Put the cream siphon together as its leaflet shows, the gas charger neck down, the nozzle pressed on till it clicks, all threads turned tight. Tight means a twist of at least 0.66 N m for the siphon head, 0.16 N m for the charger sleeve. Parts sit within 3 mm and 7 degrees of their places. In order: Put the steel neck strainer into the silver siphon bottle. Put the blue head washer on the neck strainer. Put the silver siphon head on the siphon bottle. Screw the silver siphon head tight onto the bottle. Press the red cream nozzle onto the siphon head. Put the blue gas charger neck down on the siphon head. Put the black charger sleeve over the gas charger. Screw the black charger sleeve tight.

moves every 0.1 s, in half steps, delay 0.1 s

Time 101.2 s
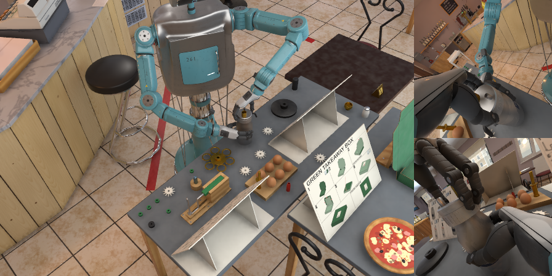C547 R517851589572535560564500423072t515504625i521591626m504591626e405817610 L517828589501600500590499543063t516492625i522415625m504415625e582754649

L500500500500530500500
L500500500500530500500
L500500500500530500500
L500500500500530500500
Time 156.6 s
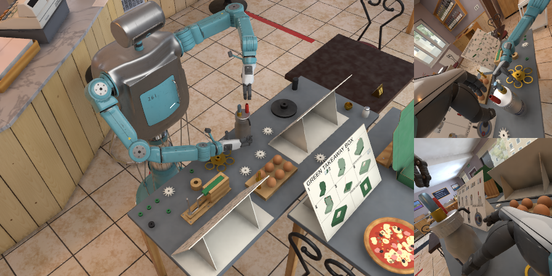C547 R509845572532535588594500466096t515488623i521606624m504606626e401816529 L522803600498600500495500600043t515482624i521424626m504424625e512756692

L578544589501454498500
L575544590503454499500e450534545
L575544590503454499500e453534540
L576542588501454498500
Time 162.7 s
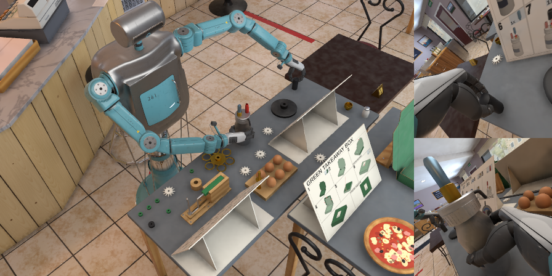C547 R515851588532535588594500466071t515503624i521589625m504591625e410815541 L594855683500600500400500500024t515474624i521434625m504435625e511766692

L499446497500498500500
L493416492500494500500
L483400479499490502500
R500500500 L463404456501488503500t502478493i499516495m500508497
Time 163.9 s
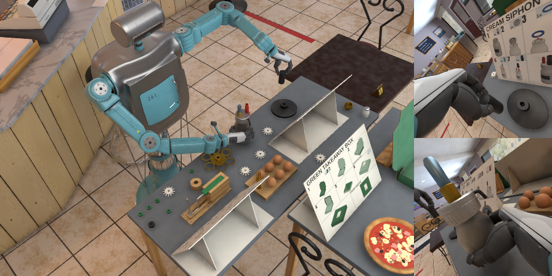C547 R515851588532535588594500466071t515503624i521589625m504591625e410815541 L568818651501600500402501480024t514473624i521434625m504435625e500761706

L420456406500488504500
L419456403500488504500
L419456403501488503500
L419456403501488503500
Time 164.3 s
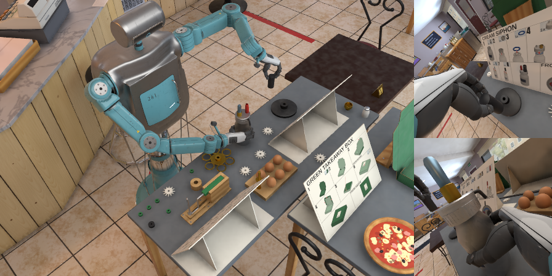C547 R515851588532535588594500466071t515503624i521589625m504591625e410815541 L552808632501600500404501471024t514473624i521435625m504435625e509759696

L418456405501488503500e560472393
Re499502502 L418456405500488504500e550456382
L419454403501488503500e537428376
L420456406503488503500e521414369
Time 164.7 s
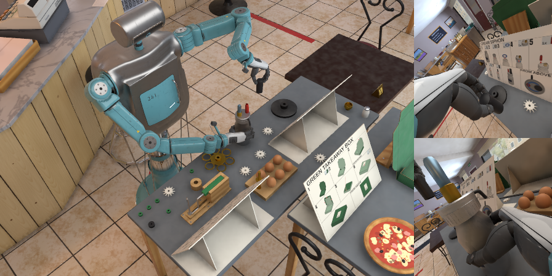C547 R515851588532535588594500466071t515503624i521589625m504591625e410815541 L535798613501600499407501463024t514473624i521435625m504435625e520754676

L421456409503486503500e501404368
L424460412501488503500e484406378
L429468419499488502500e470414389
L450492442e471440420
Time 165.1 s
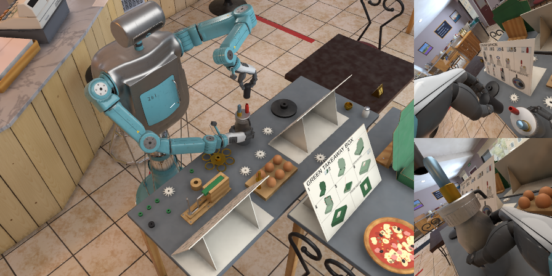C547 R515851588532534588594500466071t515503624i521589625m504591625e410815541 L520789594500600500411500454024t514473624i521435625m504435625e521735650

L473512468499496502500e480468453
L490514489500498500500e490484480
Lt502477493i499516495m500508498
Lt501480494i499514496m500507498
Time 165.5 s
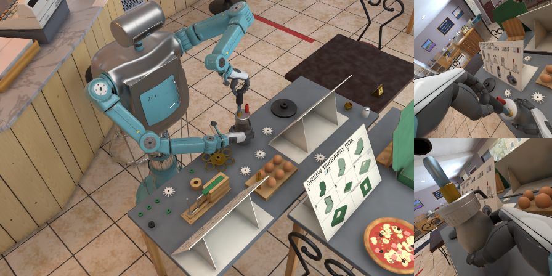C547 R515851588532535588594500466071t515503624i521589625m504591625e410815541 L512789586500600500413500450024t514473624i521435625m504435625e517726638

L502500501499500502500
Li500515495
hold
hold
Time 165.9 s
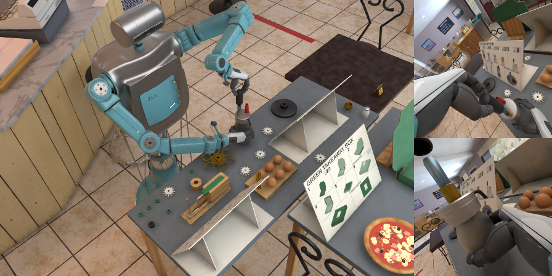C547 R515851588532535588594500466071t515503624i521589625m504591625e410815541 L512789586500600500413500450024t514474624i521434625m504435625e517726638

L498510499
L498520499e497496492
L500528500e493490490
L499530502501500498500e496496489
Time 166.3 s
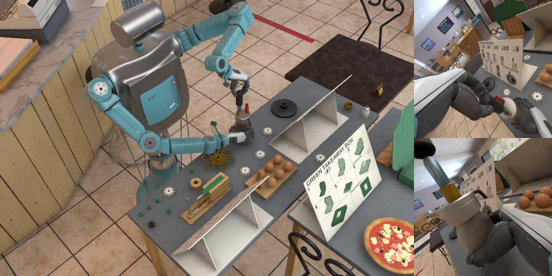C547 R515851588532535588594500466071t515503624i521589625m504591625e410815541 L512791586499600500413500450024t513474624i522435625m504435625e517726638

L499534502e501508489
L500534500
L501528498
L500520500
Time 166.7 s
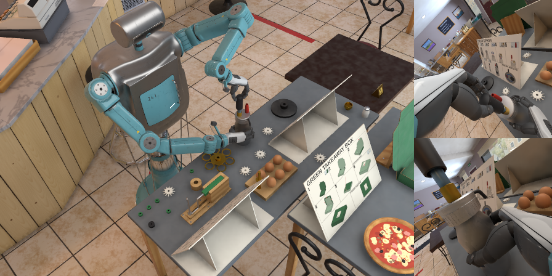C547 R515851588532535588594500466071t515503624i521589625m504591625e410816541 L512798586500600501413501450024t513474624i522435625m504435625e517727636

L500512500
hold
L500500500
hold
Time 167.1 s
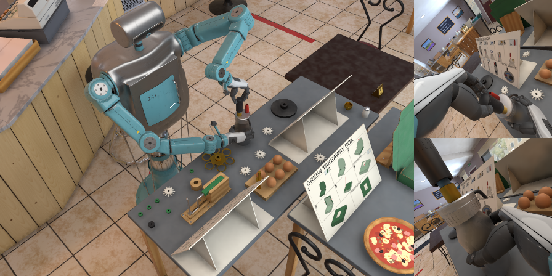C547 R515851588532535588594500466071t515503624i521589625m504591625e410816541 L512801586500600500413500450024t513474624i522435625m504435625e517729635

Lt503479494m501507497
hold
hold
L500502500
L500504500
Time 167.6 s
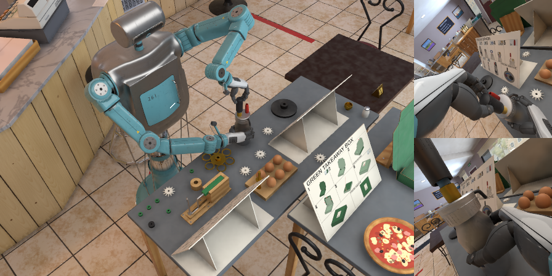C547 R515851588532535588594500466071t515503624i521589625m504591625e410816541 L512801586500600500413500450024t514474624i522435625m505435625e517729635

L500508500
L500510500
L500512500
L502512501
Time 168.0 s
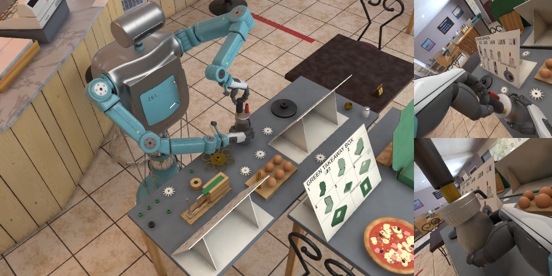C547 R515851588532535588594500466071t515503624i521589625m504591625e410816541 L512802586500600500413500450024t514474624i522435625m505435625e517729634

L502512501
L500512500
L500510500
L500510500
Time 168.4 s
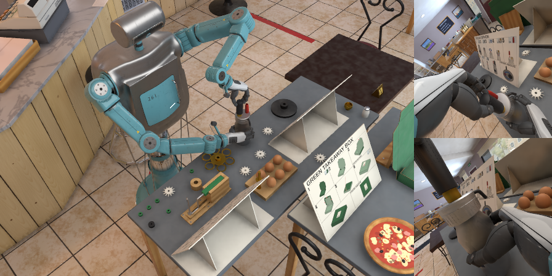C547 R515851588532535588594500466071t515503624i521589625m504591625e410816541 L512805586500600500413500450024t514474624i522435625m505435625e518731634

L500508500
L500508500
L500506500
L500506500
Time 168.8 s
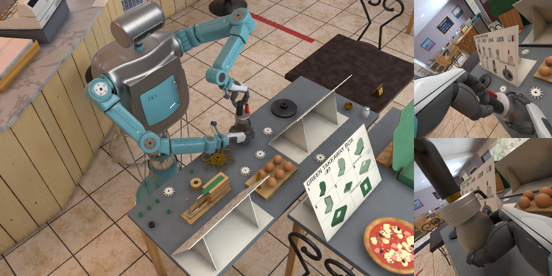C547 R515851588532535588594500466071t515503624i521589625m504591625e410816541 L512807586500600500413500450024t514474624i522435625m505435625e518731633

L500504500t504479494
L502504501
L502504501t504475492i499516495m500508497
L500500500t505471489i499518493m500509496
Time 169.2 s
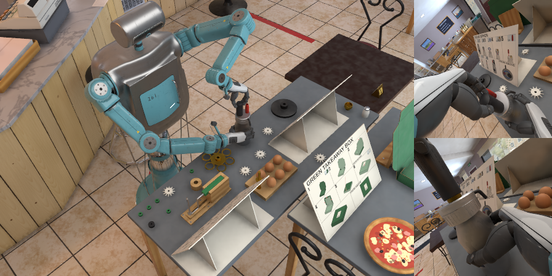C547 R515851588532535588594500466071t515504624i521589625m504591625e410815541 L512807586500600500413500450024t514475624i522435625m505436625e518732633

Lt505469489i499519493m500510496
hold
hold
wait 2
L503500499499520502500t505472491i498518494m500509497
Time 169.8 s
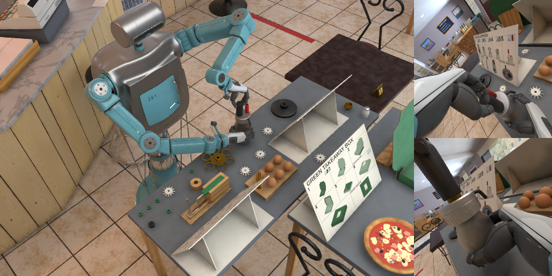C547 R515851588532535588594500466071t515504624i521589625m504591625e410815541 L512807586500600500413500450024t514474624i523435625m504436625e518732633

L503502499499544502500t504480494i498513496m500506498
L502502501500570500500t503484496i498510497m500504498
L499502502500586500500t501485496e509502570
L497502501500580500500t500484496
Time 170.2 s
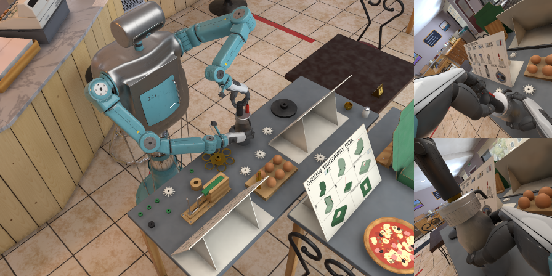C547 R515851588532535588594500466071t515504624i521589625m504591625e410815541 L512807586500600500403500476024t517475624i521435625m504437625e519732639

L497502501500562500500t499483496
L500502500500534500500t499483495
Lt499485496i499510497m501503499
Lt499487497i499508498m501502500
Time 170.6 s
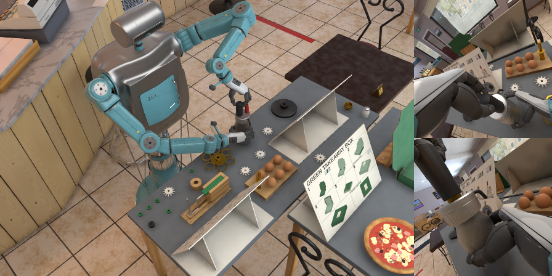C547 R515851588532535588594500466071t515504624i521589625m504591625e410815541 L512807586500600500402500521024t516475624i521435625m504436624e521734651

Lt499486496i500509497m501503499
Lt499485496i500510497
Lt500492498i500505498m500502499
L500502500500498500500t501500500i499500500m499500500
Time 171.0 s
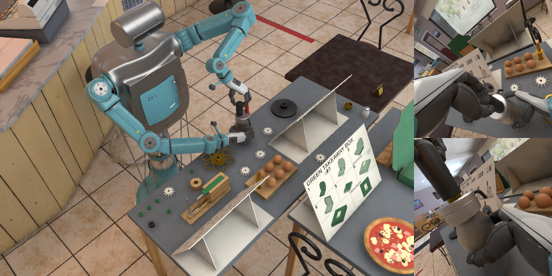C547 R515851588532535588594500466071t515504624i521589625m504591625e410815541 L512807586500600500402500521025t516475624i521435625m505436625e521734651

L500502500500494500500t501501500i499499500m500499500
L500502500500490500500t500501500i500498500m500498500
L500502500500478500500t500502500i500498500m500497500
L500500500500462500500t500502500i500497500m500497500e496490461
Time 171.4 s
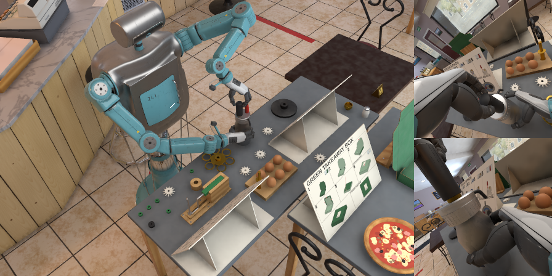C547 R515851588532535588594500466071t515504624i521589625m504591625e410815541 L512808586500600500401500517028t516477624i520433625m504435625e521734650

L500500500500442500500t500504500i500496500m500494500
L500498500500422500500t500502500i500496500
L500498500500410500500e490500431
L500498500500408500500t500499500
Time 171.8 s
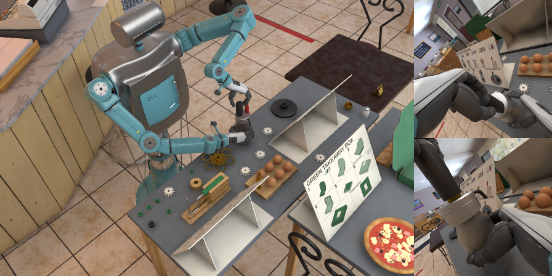C547 R515851588532535588594500466071t515503624i521589625m504591625e410815541 L512808586500600500402500478036t516480624i521429625m504429625e520733640

L499500502500418500500
L499500502500436500500e493504468
L500500500500458500500
Lt499500500
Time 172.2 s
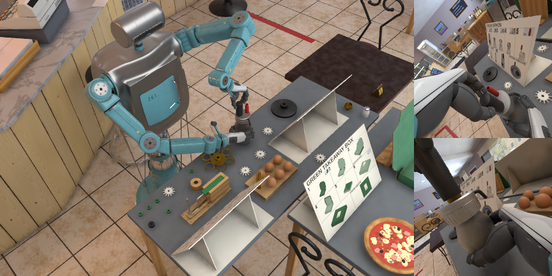C547 R515851588532535588594500466071t515503624i521589625m504591625e410816541 L512807586500600499430499428037t516479624i521428625m504428625e518734630

hold
L500500500500500500500
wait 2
Lt500495500i501503500m500504500
L500500500500502500500
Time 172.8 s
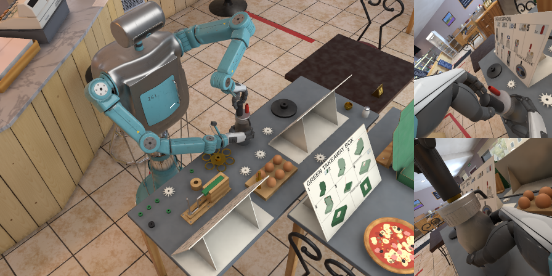C547 R515851588532535588594500466071t515503624i521589625m504591625e410816541 L512807586500600499437499422037t515479624i521428625m504428625e518734629

L500500500500504500500t500495500i500503501m500504501
L500500500500504500500t500501500i500503501m500504501
L500500500500506500500t500501500i500504500m500504500
L500500500500506500500i500506500m500506500
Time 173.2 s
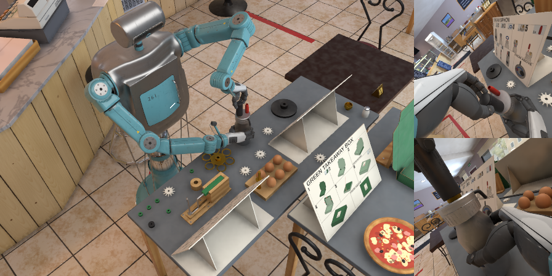C547 R515851588532535588594500466071t515503624i521589625m504591625e410816541 L512807586500600499435499424029t515476625i521431626m504432626e518733629

L500500500500510500500i500502500m500506500
L500500500500516500500t500498500m500501500
Rt503533497i499478498m501488499 L500500500500528500500t500491498i500504498m500501498
L500500500500542500500t501485497i500508497m500502498
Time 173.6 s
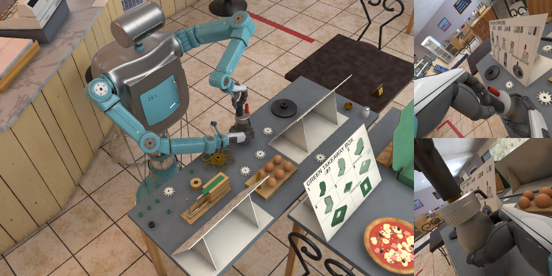C547 R515851588532535588594500466071t515503624i521589625m504591625e410816541 L512807586500600500431500428027t515477625i521434626m504437626e518733630

L500500500500564500500t501483496i499511497m500504498
L500500500500582500500t501485496e506490549
L498500499500590500500t500485496i499512497m500505498
L498500499500588500500
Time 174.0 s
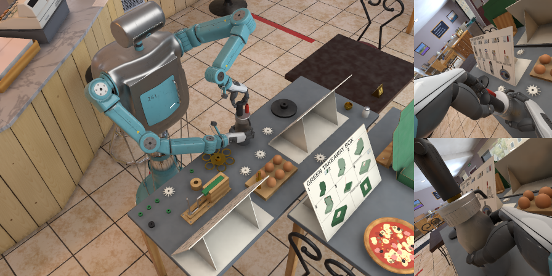C547 R515851588532535588594500466071t515503624i521589625m504591625e410816541 L512807586500600500407500464024t516474624i521434625m504436625e519732636

L500500500498574499500
L499500502498554499500
L499500502500530500500
hold
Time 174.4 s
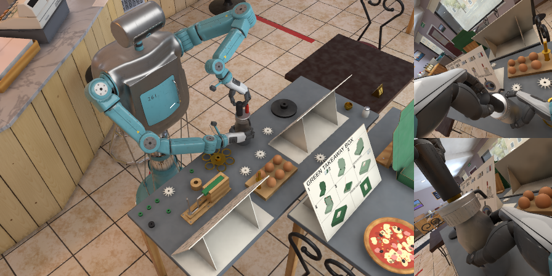C547 R515851588532535588594500466071t515503624i521589625m504591625e410816541 L512807586500600499401500516024t515474624i521434626m504436625e521734650

hold
hold
L500498500500498500500t500493498i500506498m500503499
L500500500500496500500t501500500i500501500m500501500
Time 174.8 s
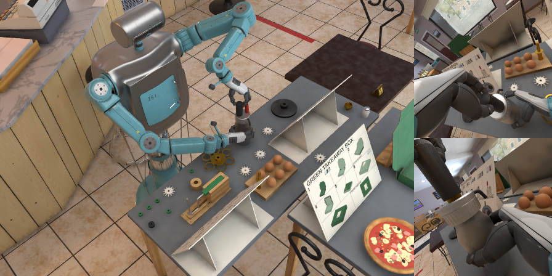C547 R515851588532535588594500466071t515503624i521589625m504591625e410816541 L512807586500600500402500521024t515474624i521434626m504436625e521734652

L498500499500492500500t500501500i500499500m500499500
L498500499500486500500t500501500i500498500m500498500e499492484
L500500500500470500500t500502500i500498500m500497500
L500498500500452500500t500503500i500497500m500497500
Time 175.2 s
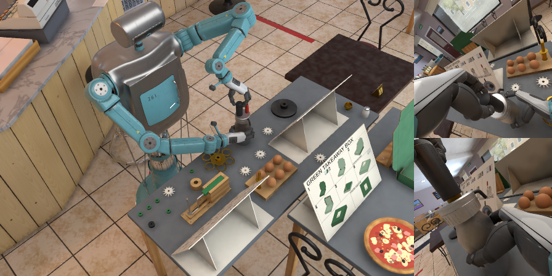C547 R515851588532535588594500466071t515503624i521589625m504591625e410816541 L512807586500600500401500513028t515476624i521431626m504434625e521734650

L500498500500430500500t500505500i500496500m500494500e491490434
L500500500502416501500t500503500
L501500498502408501500t500501500
L499500497500410500500e490502445
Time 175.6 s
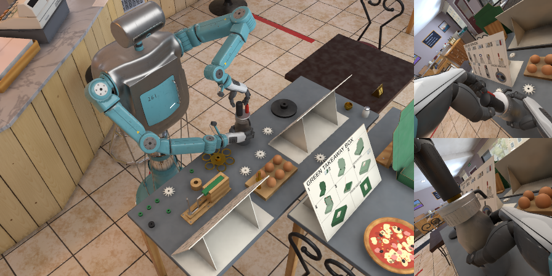C547 R515851588532535588594500466071t515503624i521589625m504591625e410816540 L512807586500600500407500463037t515480624i521428626m504428625e519732638

L500498500500426500500
L500498500500446500500e492498474
L500500500500470500500
hold
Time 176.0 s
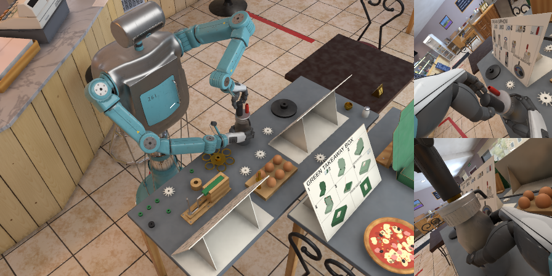C547 R515851588532535588594500466071t515503624i521589625m504591625e410816541 L511807586500600500435499424037t515480624i521427626m504428625e518733629

hold
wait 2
Lt500495500i500506500m501505500
L501500503500502500500
L501500503500504500500t500495500i500506500m500505500
